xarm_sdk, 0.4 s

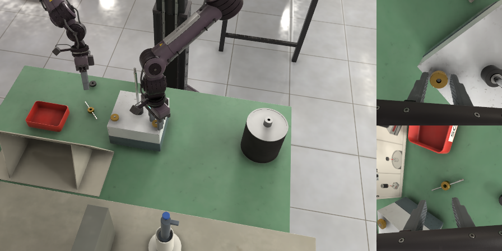R 410 -239 876, 47 19 -86, -79 -36 -50, 44. L 550 80 898, -1 0 -100, -65 -76 1, 38. Base. Camera 1376 309 2025, -59 -8 -80, -18 98 4
right.set_servo_cartesian([410.4, -239.0, 875.8, -149.8, -0.9, -66.2])
right.set_gripper_position(341)
left.set_servo_cartesian([550.2, 79.6, 898.0, 179.7, 0.2, -40.7])
left.set_gripper_position(292)
base.move(0.0, 0.0, 0.0)

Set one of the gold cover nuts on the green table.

right.set_servo_cartesian([410.1, -239.4, 875.2, -149.9, -0.9, -66.2])
left.set_servo_cartesian([550.7, 80.1, 898.5, 179.8, -0.1, -78.9])
base.move(-0.1, -0.1, 0.0)
